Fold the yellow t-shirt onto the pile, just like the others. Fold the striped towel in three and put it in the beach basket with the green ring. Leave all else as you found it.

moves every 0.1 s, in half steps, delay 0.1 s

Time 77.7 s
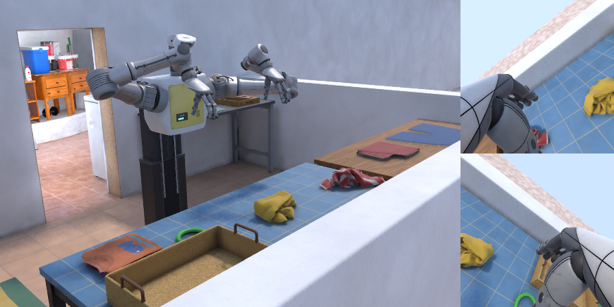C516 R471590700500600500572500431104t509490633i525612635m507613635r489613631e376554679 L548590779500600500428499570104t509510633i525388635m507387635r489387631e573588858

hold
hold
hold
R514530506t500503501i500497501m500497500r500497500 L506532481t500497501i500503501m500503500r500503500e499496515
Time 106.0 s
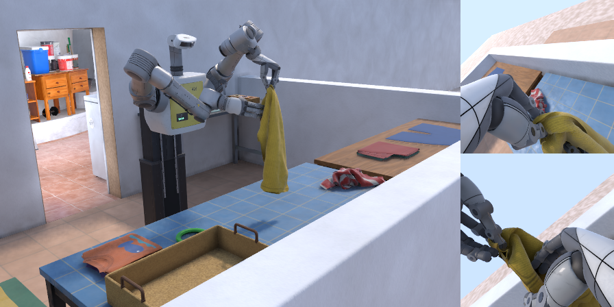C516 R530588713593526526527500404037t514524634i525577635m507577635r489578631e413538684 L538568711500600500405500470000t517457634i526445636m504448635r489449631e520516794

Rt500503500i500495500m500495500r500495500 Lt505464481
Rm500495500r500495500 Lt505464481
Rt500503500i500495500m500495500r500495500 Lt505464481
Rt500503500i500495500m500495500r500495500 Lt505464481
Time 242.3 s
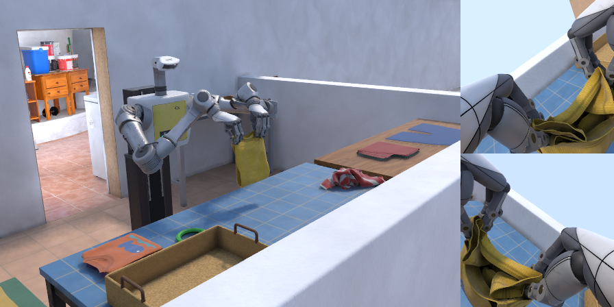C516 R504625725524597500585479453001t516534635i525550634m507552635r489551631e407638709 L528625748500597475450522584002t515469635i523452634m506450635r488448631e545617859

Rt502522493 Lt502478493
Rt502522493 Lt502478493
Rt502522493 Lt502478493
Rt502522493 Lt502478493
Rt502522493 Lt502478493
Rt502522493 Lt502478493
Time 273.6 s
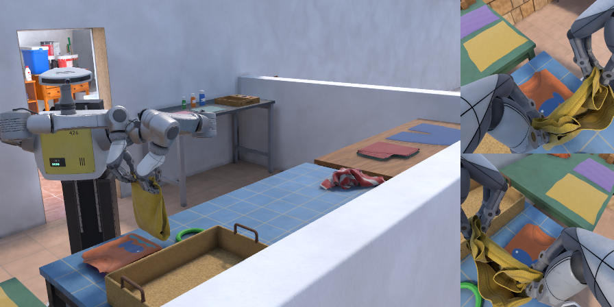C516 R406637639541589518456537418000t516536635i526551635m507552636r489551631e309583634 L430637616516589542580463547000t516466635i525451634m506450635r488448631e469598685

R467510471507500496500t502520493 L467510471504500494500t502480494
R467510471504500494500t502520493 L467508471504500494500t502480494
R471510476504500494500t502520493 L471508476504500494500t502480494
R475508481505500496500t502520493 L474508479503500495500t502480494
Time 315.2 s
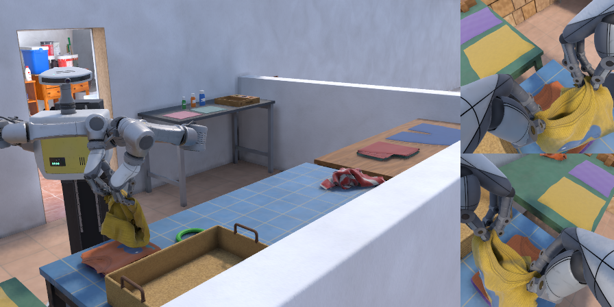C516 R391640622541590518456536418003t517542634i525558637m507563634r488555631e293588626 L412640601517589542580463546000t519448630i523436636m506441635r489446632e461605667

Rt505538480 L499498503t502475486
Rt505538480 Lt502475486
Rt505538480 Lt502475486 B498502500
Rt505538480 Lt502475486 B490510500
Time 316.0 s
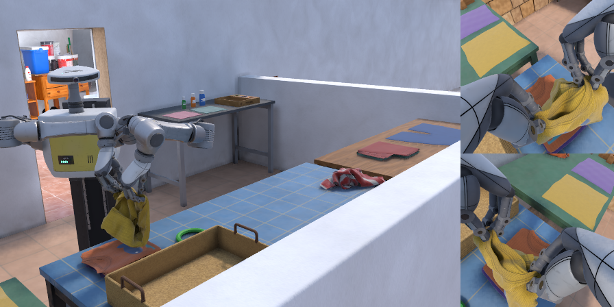C516 R401640632541589518456537418003t517542634i525558637m507563634r488555631e301588634 L422640611517589542580463546000t519448630i523436636m506441635r489446632e469605675

Rt505538480 Lt502475486 B474527500
Rt505538480 Lt502475486 B484516500
Rt505538480 Lt502475486
Rt505538480 Lt502475486
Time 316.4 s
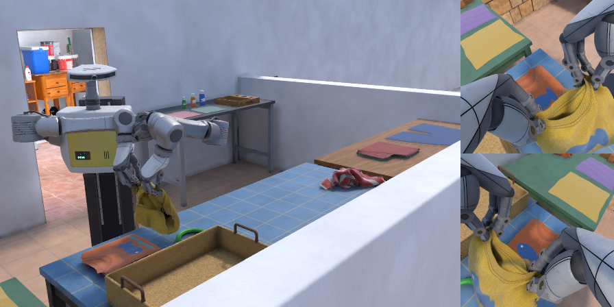C516 R411640642541590517456536418003t517542634i525558637m507563634r488555631e312588645 L433640622516589542580463547000t519448630i523436636m506441635r489446632e480605686

Rt505538480 Lt502475486
Rt505538480 Lt502475486
Rt505538480 Lt502475486
Rt505538480 Lt502475486
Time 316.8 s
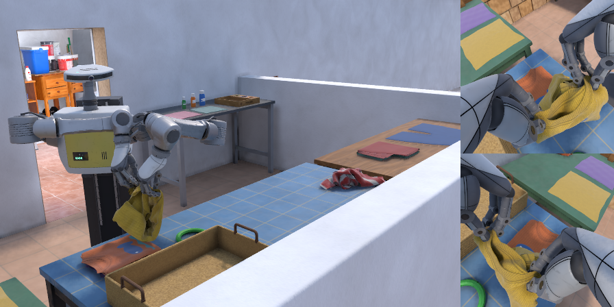C516 R410640641541589518456537418003t517542634i525558637m507563634r488555631e312588645 L431640621517589542580463546000t519448630i523436636m506441635r489446632e480605686

Rt505538480 Lt502475486
Rt505538480 Lt502475486
Rt505538480 Lt502475486
Rt505538480 Lt502475486
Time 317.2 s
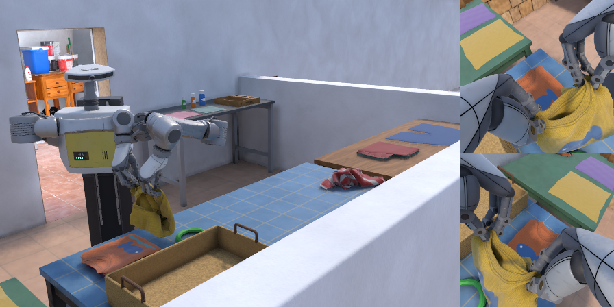C516 R410640641541589518456537418003t517542634i525558637m507563634r488555631e312588645 L432640621517589542580463546000t519448630i523436636m506441635r489446632e480605687

Rt505538480 Lt502475486
Rt505538480 Lt502475486
Rt505538480 Lt502475486
Rt505538480 Lt502475486
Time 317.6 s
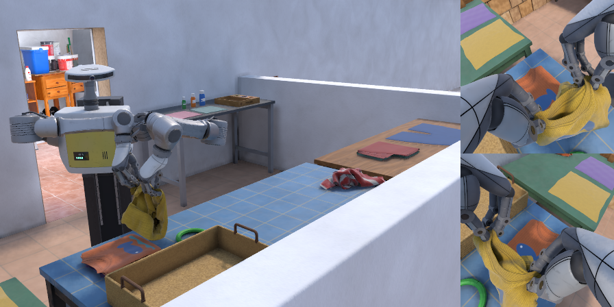C516 R410640642541589518456536418003t517542634i525558637m507563634r488555631e312588645 L432640621517589542580463546000t519448630i523436636m506441635r489446632e480605687

Rt505538480 Lt502475486
Rt505538480 Lt502475486
Rt505538480 Lt502475486
Rt505538480 Lt502475486
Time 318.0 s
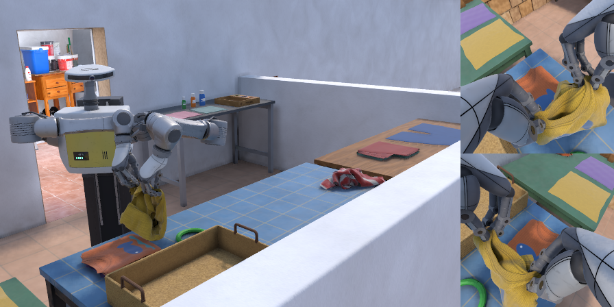C516 R410640641541589518456537418003t517542634i525558637m507563634r488555631e312588645 L432640621517589542580463546000t519448630i523436636m506441635r489446632e480605687

Rt505538480 Lt502475486
Rt505538480 Lt502475486
Rt505538480 Lt502475486
Rt505538480 Lt502475486
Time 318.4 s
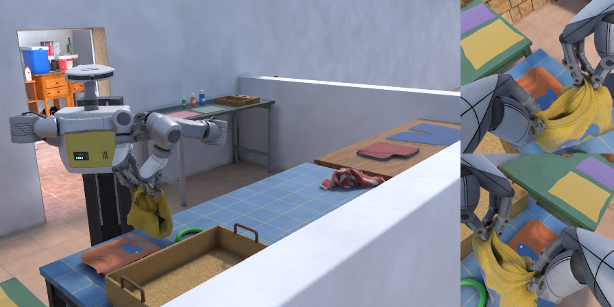C516 R410640641541589518456537418003t517542634i525558637m507563634r488555631e312588645 L432640621517589542580463546000t519448630i523436636m506441635r489446632e480605687

Rt505538480 Lt502475486
Rt505538480 Lt502475486
Rt505538480 Lt502475486
Rt505538480 Lt502475486
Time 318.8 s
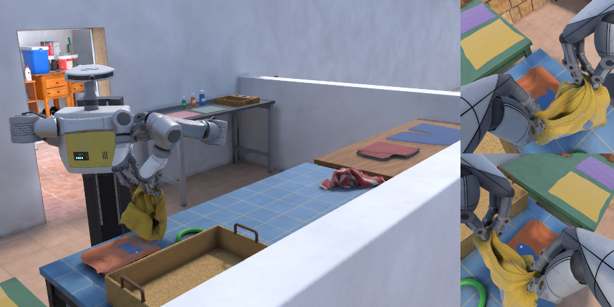C516 R410640641541589518456536418003t517542634i525558637m507563634r488555631e312588645 L432640621517589542580463546000t519448630i523436636m506441635r489446632e480605687

Rt505538480 Lt502475486
Rt505538480 Lt502475486
Rt505538480 Lt502475486
Rt505538480 Lt502475486
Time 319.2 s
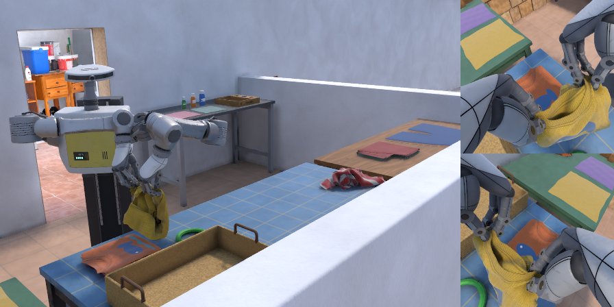C516 R410640641541589518456537418003t517542634i525558637m507563634r488555631e312588645 L432640621517589542580463546000t519448630i523436636m506441635r489446632e480605687

Rt505538480 Lt502475486
Rt505538480 Lt502475486
Rt505538480 Lt502475486
Rt505538480 Lt502475486
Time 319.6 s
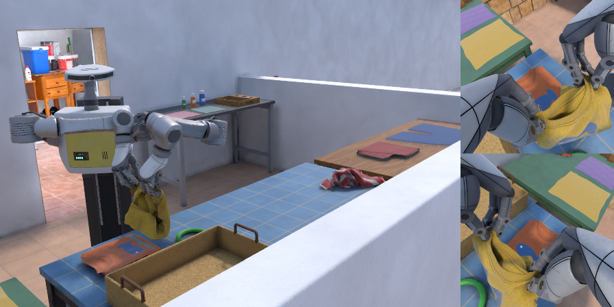C516 R410640641541589518456537418003t517542634i525558637m507563634r488555631e312588645 L432640621517589542580463546000t519448630i523436636m506441635r489446632e480605687

Rt505538480 Lt502475486
Rt505538480 Lt502475486
Rt505538480 Lt502475486
Rt505538480 Lt502475486
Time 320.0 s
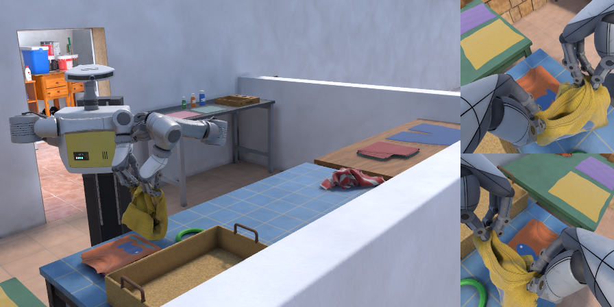C516 R410640641541589518456536418003t517542634i525558637m507563634r488555631e312588645 L432640621517589542580463546000t519448630i523436636m506441635r489446632e480605687

Rt505538480 Lt502475486
Rt505538480 Lt502475486
Rt505538480 Lt502475486
Rt505538480 Lt502475486
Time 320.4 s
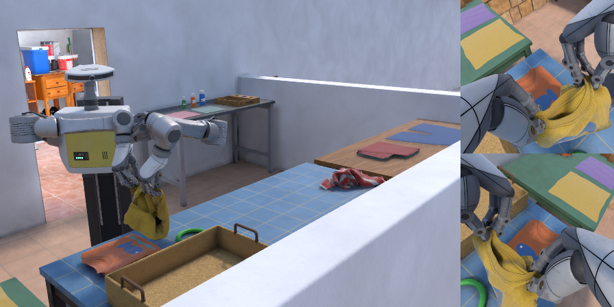C516 R410640641541589518456537418003t517542634i525558637m507563634r488555631e312588645 L432640621517589542580463546000t519448630i523436636m506441635r489446632e480605687

Rt505538480 Lt502475486
Rt505538480 Lt502475486
R496498501504500494500t505538480 L496498501504500494500t502475486
R496500499513500487500t505538480 L496498501513500487500t502475486
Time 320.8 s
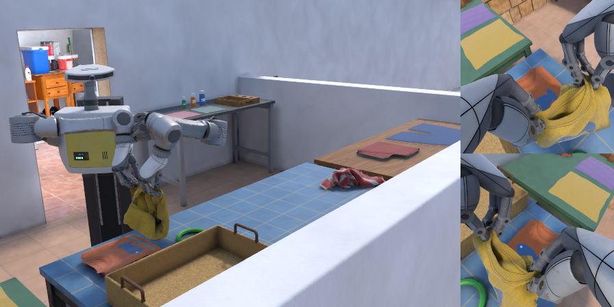C516 R410640642541589518456537418003t517542634i525558637m507563634r488555631e312588645 L432640621517589543580462546000t519448630i523436636m506441635r489446632e480605687

R493500498519500481500t505538480 L493500498519500481500t502475486
R493502498520500479500t505538480 L491500497521500481500t502475486
R493500498520500479500t505538480 L493500498520500479500t502475486e466480459
R496500501521500481500t505538480 L496500501520502479500t502475486e468470466
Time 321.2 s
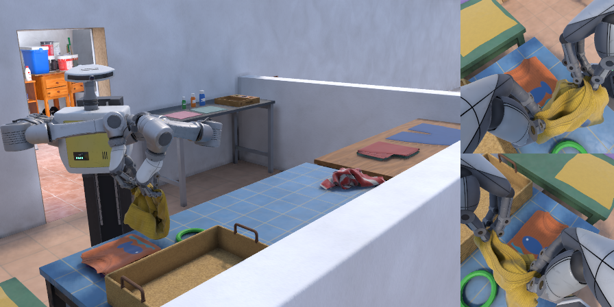C516 R410640641553580529462553424003t517542634i525558637m507563634r488555631e305594643 L431640621528579554574447540000t519448630i523436636m506441635r489446632e475605680

R496500501521500481500t505538480 L497500503519500479500t502475486e467472464
R496500501520500479500t505538480 L496500501519500481500t502475486e462472462
R494504500520500479500t505538480i494474488 L494502500521500481500t502475486e458474461
R493502498520500479500t505538480 L495500497520500479500t502475486e456478462
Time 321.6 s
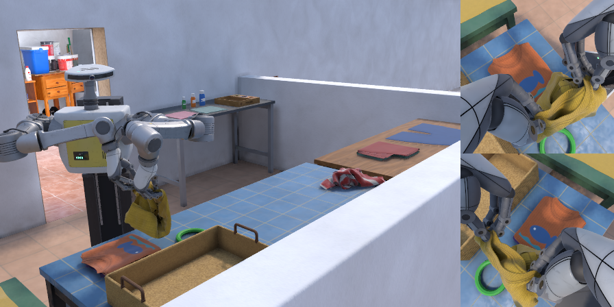C516 R410640642564566540471569434003t517542634i525558637m507563634r488555631e298603640 L432640621539565565565431531000t519448630i523436636m506441635r489446632e468598673

R496500499520500479500t505537481 L496500499519502479500t502475486e456476462
R496502501522500478500t505537481 L496502501519502481500t502475486e457482465
R496502501518500484500t505537481r500499500 L497500503516500484500t502475486
Rt505536481 Lt502475486
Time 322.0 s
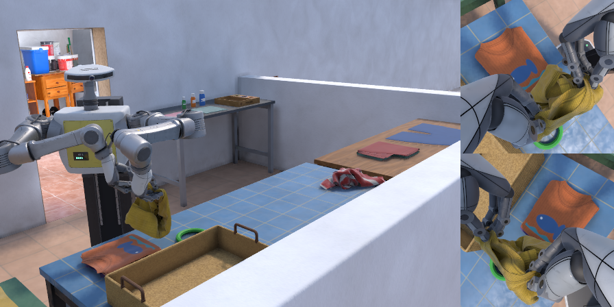C516 R410640641572548549482582446001t517544634i527558637m507564634r488555631e292613639 L431640621547548574554418519000t519448630i523436636m506441635r489446632e460592666

Rt505536481m499490496 Lt502475486
Rt505536481 Lt502475486
Rt505536481 Lt502475486
Rt505537481 L496498501t502475486
